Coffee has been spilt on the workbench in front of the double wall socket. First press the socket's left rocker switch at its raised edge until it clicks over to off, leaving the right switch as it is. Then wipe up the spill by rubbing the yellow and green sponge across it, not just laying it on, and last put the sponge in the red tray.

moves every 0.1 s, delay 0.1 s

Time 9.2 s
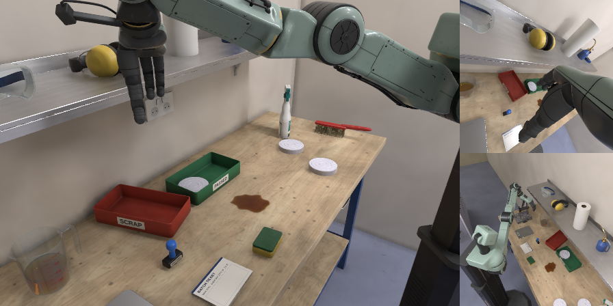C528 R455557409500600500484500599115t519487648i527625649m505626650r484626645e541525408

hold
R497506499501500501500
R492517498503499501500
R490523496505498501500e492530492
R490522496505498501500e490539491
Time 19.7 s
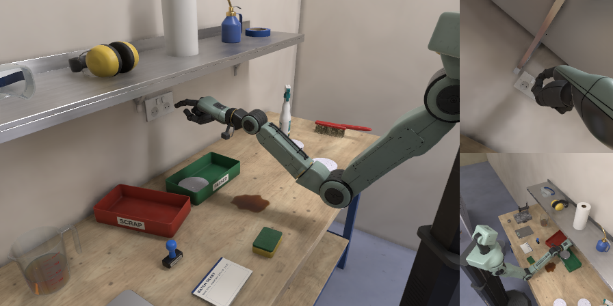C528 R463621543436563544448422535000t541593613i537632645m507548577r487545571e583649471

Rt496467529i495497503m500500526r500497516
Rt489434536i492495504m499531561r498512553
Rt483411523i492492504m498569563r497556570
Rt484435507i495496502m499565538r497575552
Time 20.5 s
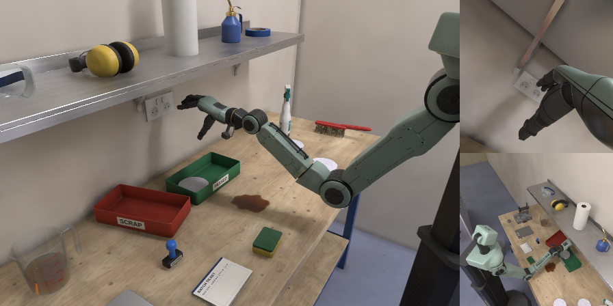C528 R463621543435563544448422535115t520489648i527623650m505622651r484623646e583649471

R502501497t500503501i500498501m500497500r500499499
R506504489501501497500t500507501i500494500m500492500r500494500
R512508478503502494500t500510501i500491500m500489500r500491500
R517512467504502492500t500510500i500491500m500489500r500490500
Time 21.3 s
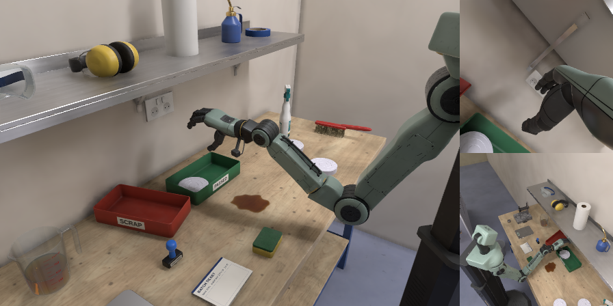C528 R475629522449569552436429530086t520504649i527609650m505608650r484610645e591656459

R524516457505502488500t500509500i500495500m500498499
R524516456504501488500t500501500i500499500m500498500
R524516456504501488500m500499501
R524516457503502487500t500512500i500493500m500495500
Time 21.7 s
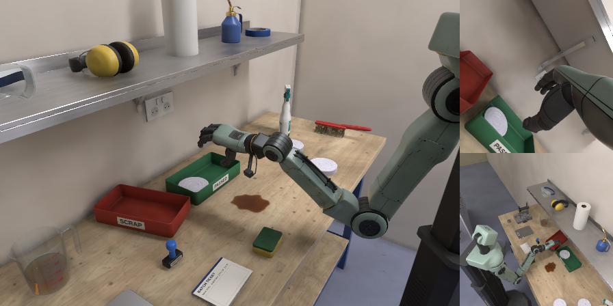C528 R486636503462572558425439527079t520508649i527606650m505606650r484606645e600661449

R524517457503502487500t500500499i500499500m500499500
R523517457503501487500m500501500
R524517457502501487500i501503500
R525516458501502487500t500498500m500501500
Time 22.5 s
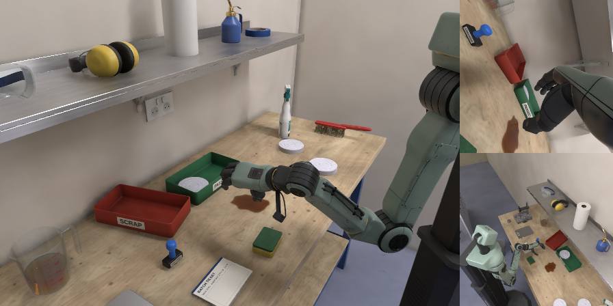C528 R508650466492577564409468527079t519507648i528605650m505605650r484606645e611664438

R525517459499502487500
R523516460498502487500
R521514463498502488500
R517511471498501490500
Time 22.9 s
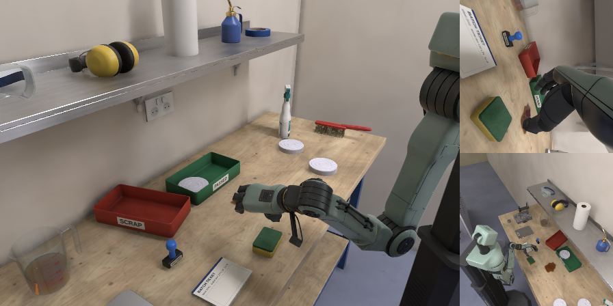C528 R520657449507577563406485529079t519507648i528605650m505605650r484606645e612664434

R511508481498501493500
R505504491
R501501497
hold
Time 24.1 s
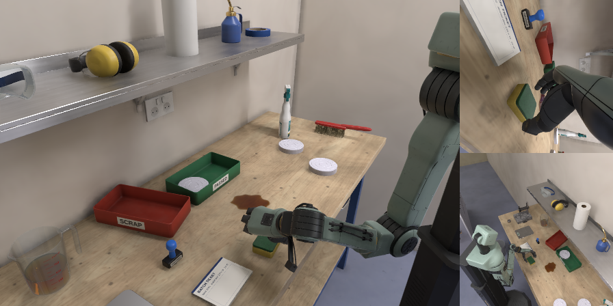C528 R526676448524577559411494544085t519504648i528608650m505608650r484609645e614664434

R501514502
R500507501
R500502501
hold
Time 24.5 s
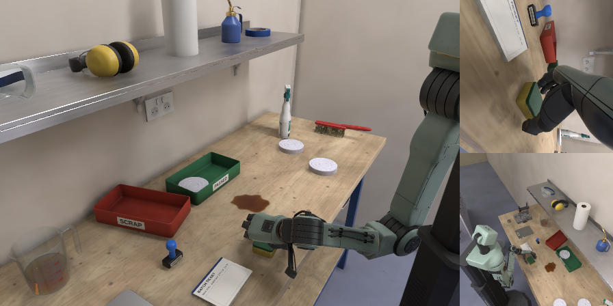C528 R527681449523577559411494544085t519504648i528608650m505608650r484609645e617664436

Rt500503500m500498500r500498500
Rt500507500i500496500m500495500r500494500
Rt500510500i500493500m500492500r500491500
Rt500510500i500490500m500490500r500490500
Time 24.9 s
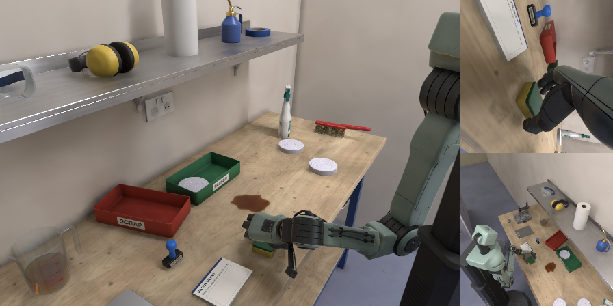C528 R527681449523578559410493544081t519507648i528607650m505606650r484607645e617665436

Rt500511500i500490500m500489500r500490500
Rt500511500i500490500m500489500r500490500
Rt500510500i500490500m500489500r500489500
Rt500509500i500488500m500489500r500489500
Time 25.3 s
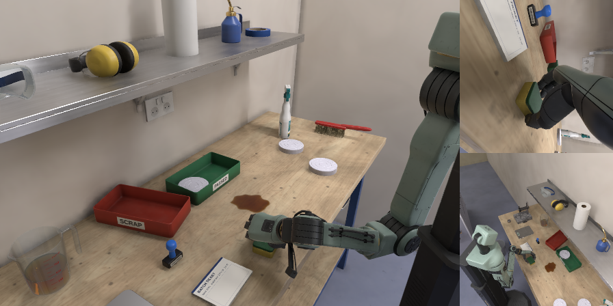C528 R527681449523578559410493544055t519519649i528594650m505592650r484592645e617665436

Rt500497500i500487500m500493500r500495500
Ri500493499m500494499r500496500
Rt501503499m500498499r500495500
Rt501512499i499496499m500498499
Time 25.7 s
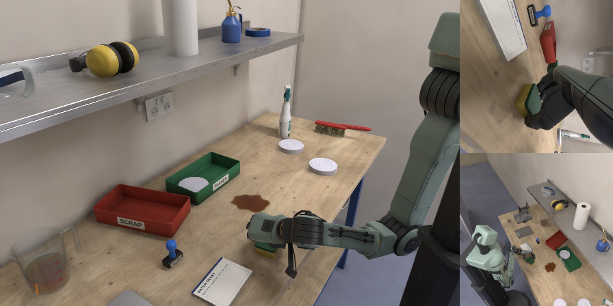C528 R527681449523578559410493544050t519516649i528585651m505585650r484584645e617664436

Rt501517498i499493498m500497499
Rt501517498i500492498m500496499
Rt501515498i500492498m500496499
Ri500492499m500496499r500499500
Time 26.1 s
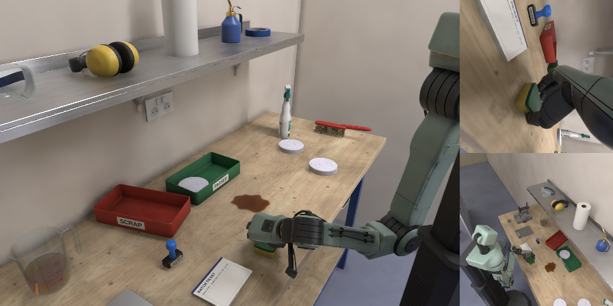C528 R527681449523578559410494544040t519525648i527583650m505584650r484579645e617665436

Rt501511498m500496499r500498500
Rt501511498i500492498m500496499
Rt501511498i500492498m500496499r500498500
R500498501
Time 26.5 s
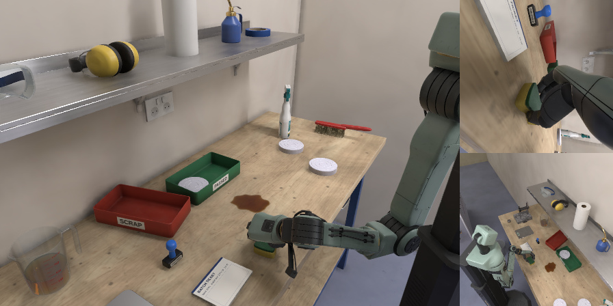C528 R527681449523578559410494544035t519527648i527581649m505582649r484577645e617664436

R500491506
R500482514500499500500m500496500r500499500
R499478524500494500500t501511499
R499479531500489500500i500493499
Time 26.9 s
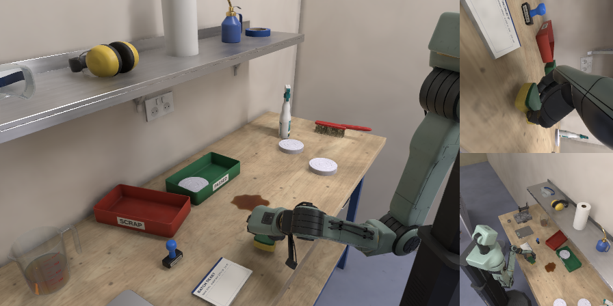C528 R527676453522578559410494542034t519528648i527581649m505580650r484576645e617664436

R500487533500485500500t501511498i500492499m500496499r500499500
R499495530500483501500t501512498i499491499m500495499r500498500
R499499528501482501500i499490498r500498500
R500500528501482501500t501512498r500498500
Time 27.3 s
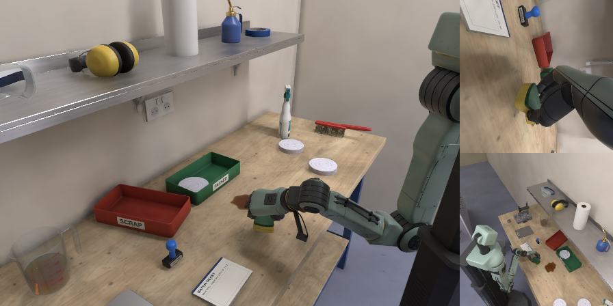C528 R526671467508578562402494521030t520529648i527579650m505579650r484574645e625665440

R501501528500482500500t501510498m501496499r500498500
R503501527500482500500t500508499i500493499
R505500526500483501500t500506499i500495499m500497500
R506500525500483501500t500504499m500498500r500499500
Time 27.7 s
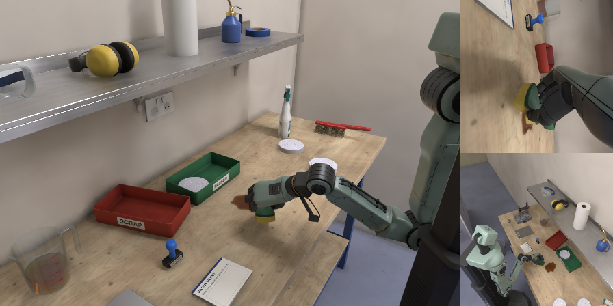C528 R526671479491578562400494493030t519529649i527579650m505578650r484572645e635665440

R508500523501484501500i500495499
R509500522501485501500t500505499i500495499r500499500
R510501521500485500500
R511500521500485500500i500495499
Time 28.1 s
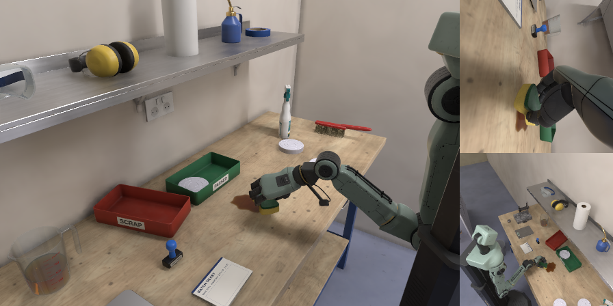C528 R529671489475578558405493469034t519525649i527579651m505578650r484571645e640665437

R512500521500484500500t501506499
R513500522500484500500
R514502523500484500500i500495499
R515509524500485499500
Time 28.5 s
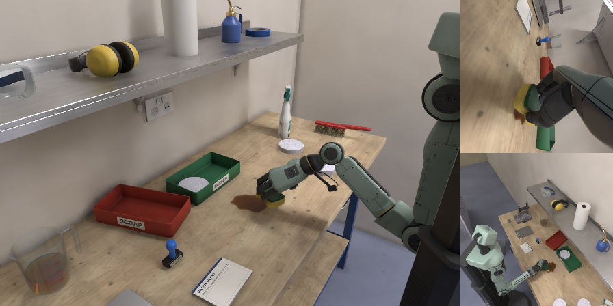C528 R534671498461577551415492447036t519524649i527580651m505578650r484571645e636665435

R515516524500488499500
R511520519500493499500t500508499
R507520513500497499500
R505515508
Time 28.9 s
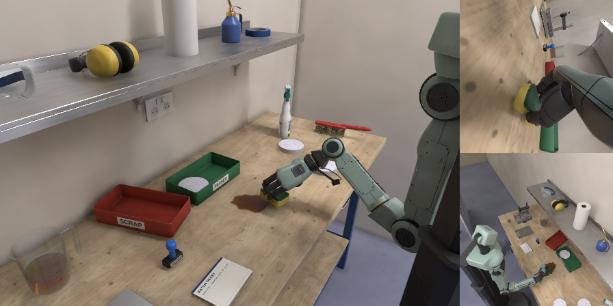C528 R539678507454577544425492435036t519524649i528580651m505578650r484571645e631665439

R503510505
R502506502
hold
hold
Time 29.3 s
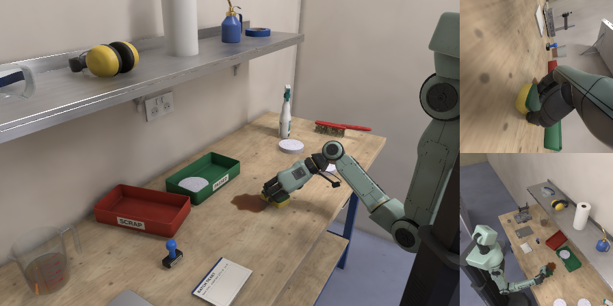C528 R540681509454577544425492434036t518524649i527580651m505578650r484571645e631665439

R499502499500500499500t501508499i500494499
R492503493
R483504486
R476504479
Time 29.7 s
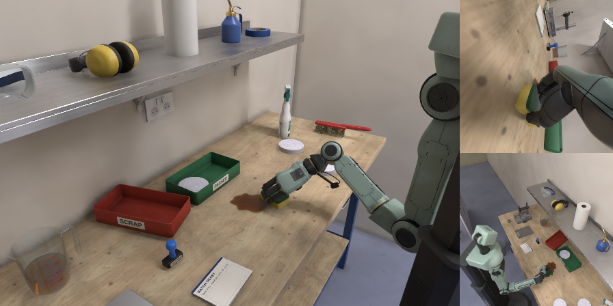C528 R538682507454577544425493435036t518523649i528578651m505578650r484571645e631665439

R473503475
R472502474
R472502474
R472502474
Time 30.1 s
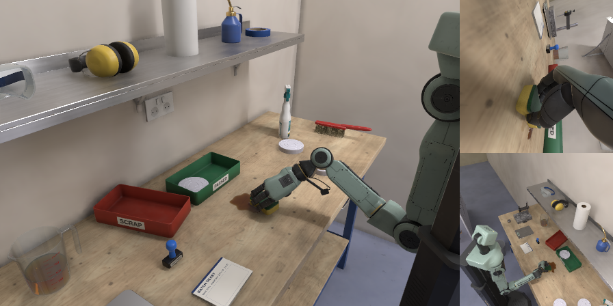C528 R527682497455577545424494435036t517523649i528578651m505578650r484571645e632665439

R471501475
R469501483
R468502494
R475502510
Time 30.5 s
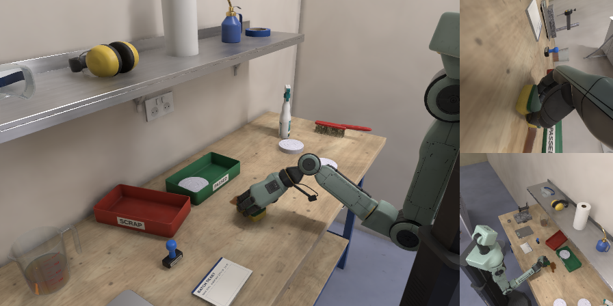C528 R516682490455577545425494435036t517523649i528578651m505578650r484571645e629665442

R485502522
R502502527
R518502527t502509499
R527502526
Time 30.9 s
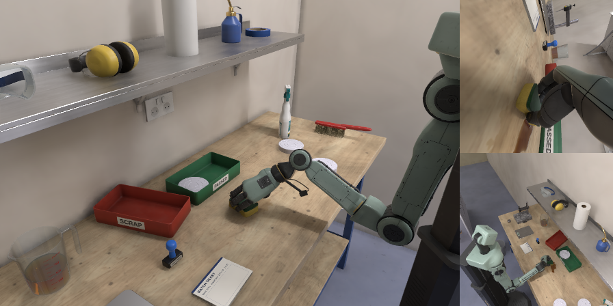C528 R511682498454577544425493434036t518524649i528580651m505579651r484571645e622665447

R529502525
R528503525
R528503526t501507500
R527502526i500495499
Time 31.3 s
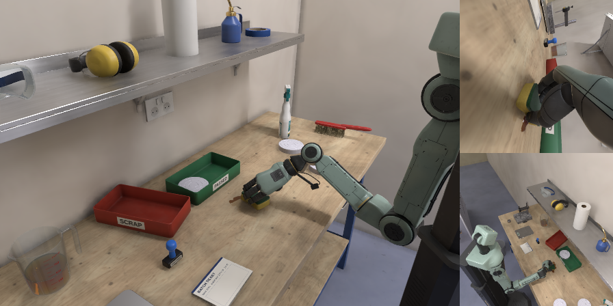C528 R523682509453577544425492434035t518525649i528580651m505579651r484571645e624665447

R524502527
R510503529t501506499
R494503529
R480503517
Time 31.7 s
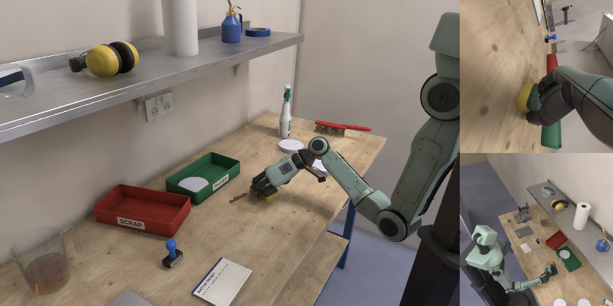C528 R530682520453577544425492434036t518524649i528580651m505579651r484571645e623665450

R471502502
R469502487
R470502478
R471502474
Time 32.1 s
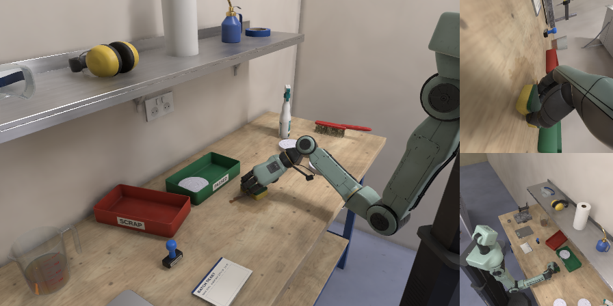C528 R519682520455577544425493435037t517522649i528578651m505578650r484571645e618664455

R471502474
R471502474
R472502474
R474502475
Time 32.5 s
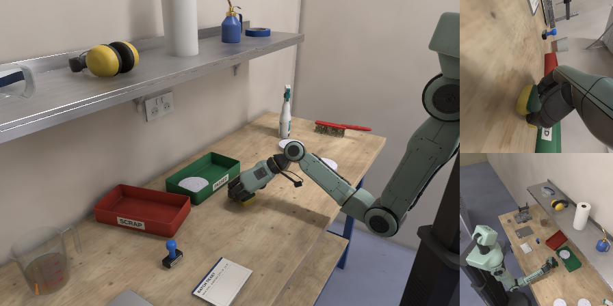C528 R508682511455577545425494435037t517522649i528578651m505578650r484571645e615663454

R477500478
R483491486
R488480494
R489466497
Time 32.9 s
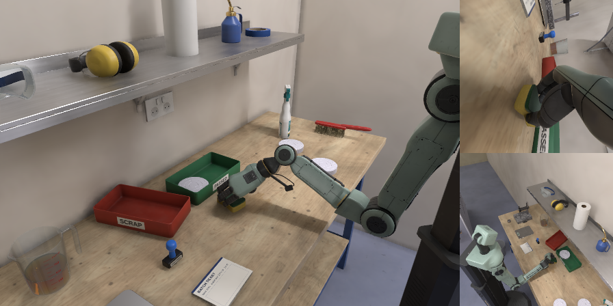C528 R498679502455577544425493435038t518522649i528579651m505578650r484571645e612663454

R487458497
R480456495499502500500
R471460493499505500500
R461470491500509500500
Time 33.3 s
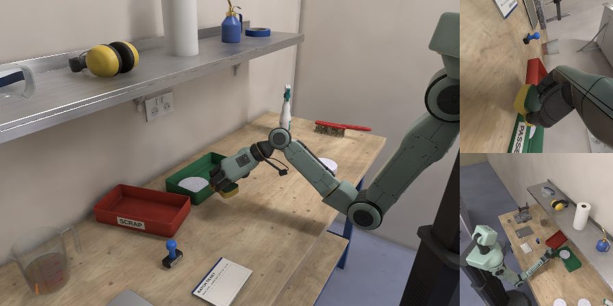C528 R491662501456578545423493436037t519522649i528579651m505578650r484571645e602660458

R459480491500510500500
R474489493500506501500
R491496497501502501500
hold
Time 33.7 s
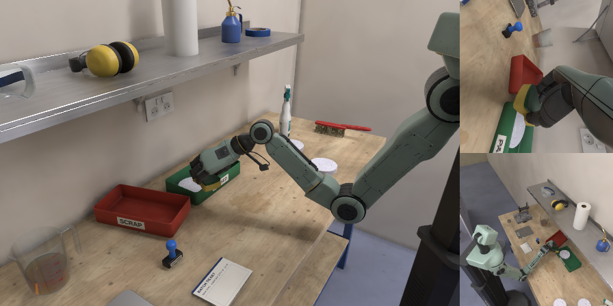C528 R477654498461578549417493445037t519523649i528579651m505578650r484571645e589655460

R502500501500500501500
hold
hold
R487500497500503500500
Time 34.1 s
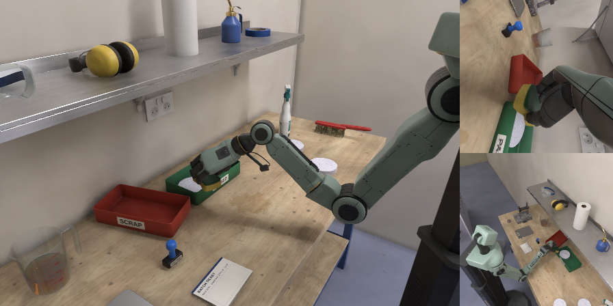C528 R478654498461577550417493445037t519523649i528579651m505578650r484571645e589655459

R474500494500507500500
R460499490500510500500
R451500488500512500500
R446499487500514500500
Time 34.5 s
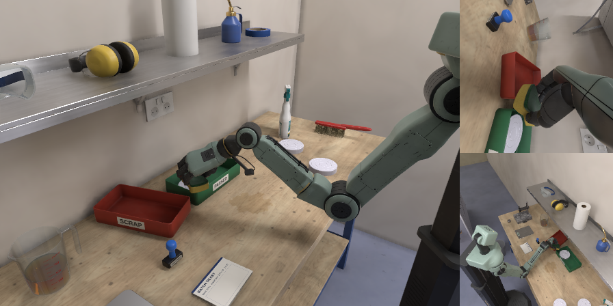C528 R468654496466578553412493453037t519523649i528579651m505578650r484571645e582652458

R446499486501514501500
R450499487501512501500
R456501488500511501500
R462506490500510502500
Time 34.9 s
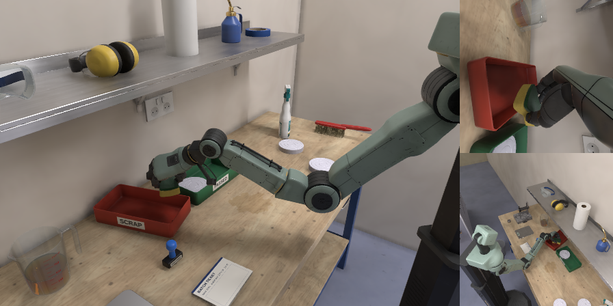C528 R443655491479578559404494475037t519523649i528579651m505578650r484571645e564641454

R469516492501507502500
R474524494501506501500
R481530495500504501500
R490537497500502501500
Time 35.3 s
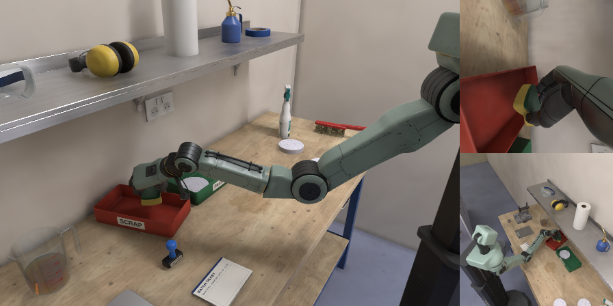C528 R430663488486578562401493486037t519523649i528579651m505578650r484571645e553630451

R498538498
R500530499
R501521500
R501515500
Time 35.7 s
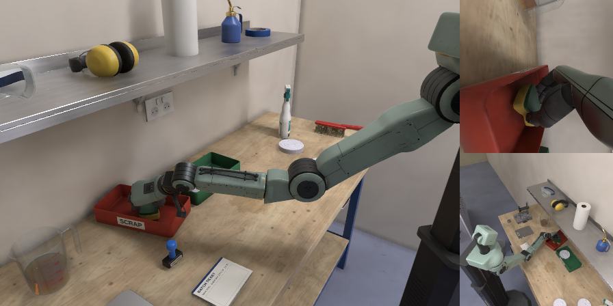C528 R428677487487577562401493488037t519523649i528579651m505578650r484571645e551628450

R500510500
hold
hold
hold
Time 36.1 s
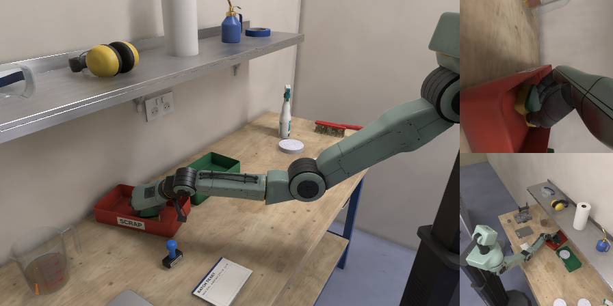C528 R428680487486577562401492487037t518523649i528579651m505578650r484571645e551628450

Rt501506500i499499500m500501500r500503501
R501502500t501497500i500510500m500512501r499513502
Rt501488499i500521499m500516500r500529501
Rt501486499i500522498m500520499r500524500
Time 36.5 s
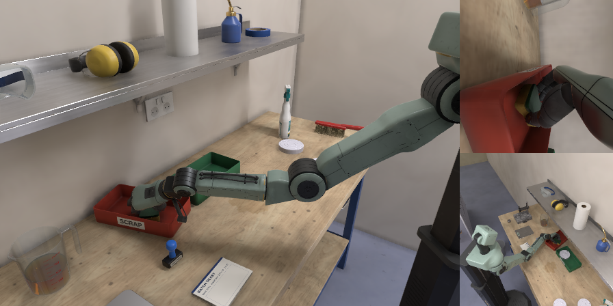C528 R428680487486577562401493487049t518518649i527587651m505587651r483580647e551628450

Rt501488499i500516499m500519498
Rt501494500i500506500m500511499r500510499
Rt501499500i500501500m500503500
Rt500501500r500505499
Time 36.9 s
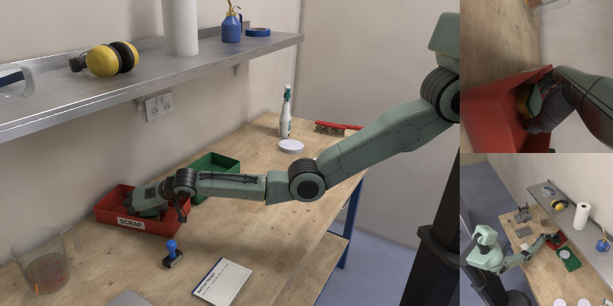C528 R428680487486577562401493487082t519505649i528606650m505607650r484604646e551628450

R500493500
R500482500
R500469500
R501458501
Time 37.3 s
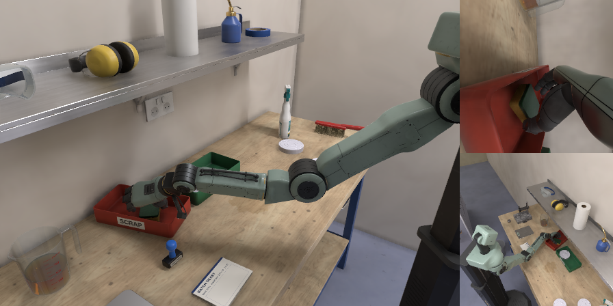C528 R428677487486577562401493487080t519506649i528606650m505606650r484606645e551628450

R506453499
R515455497500500499500
R524462495t500498500i500502500m500502500r500502500
R532470493t500494500i500506500m500506500r500506500
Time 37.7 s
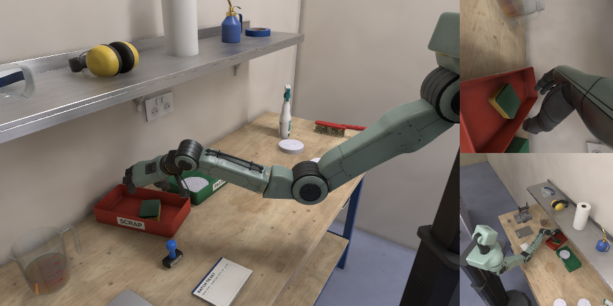C528 R433656486486578561401493486080t519506649i528606650m505606650r484606645e553630450

R535478493t500491500i500509500m500509500r500509500
R530484494t500490500i500510500m500510500r500510500
R522490496t500490500i500510500m500510500r500510500
R511496498t500490499i500509499m500511500r500510500
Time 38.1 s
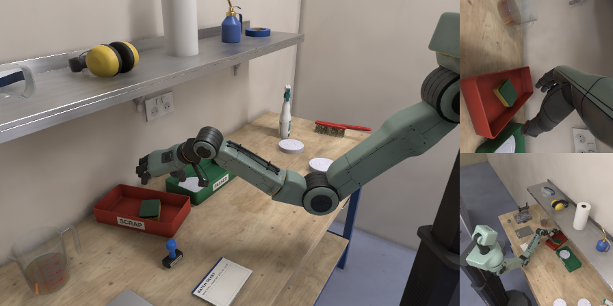C528 R446646483485578561401492486103t519495649i528618650m505617650r484618645e561638448

Ri500506499
R500500500
hold
hold
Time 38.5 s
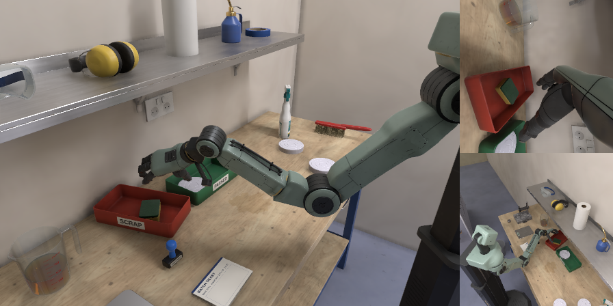C528 R448646483486578562401493487115t519487648i528626649m505626650r484626645e562639448

hold
hold
hold
hold
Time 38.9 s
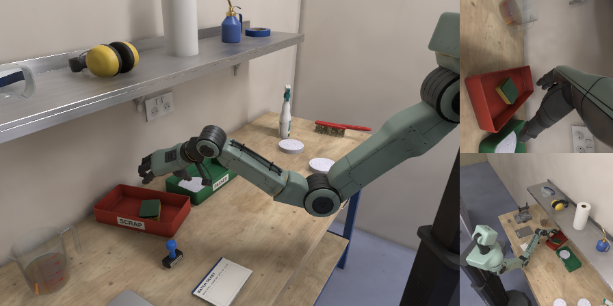C528 R448646483487578562401493487115t519487647i528626649m505626650r484626645e562639448

hold
hold
hold
hold
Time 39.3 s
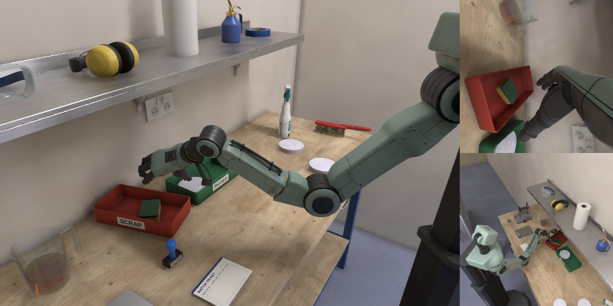C528 R448646483487578562401493487115t519487647i528626649m505626650r484626645e562639448

hold
hold
hold
hold
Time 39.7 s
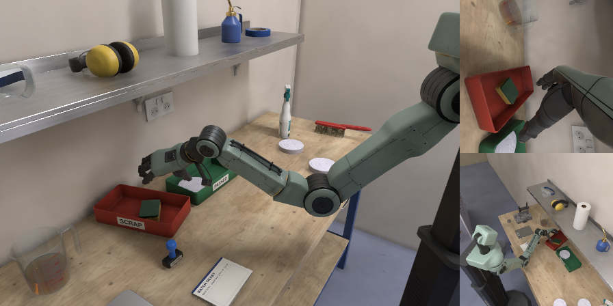C528 R448646483487578562401493487115t519487647i528626649m505626650r484626645e562639448

done
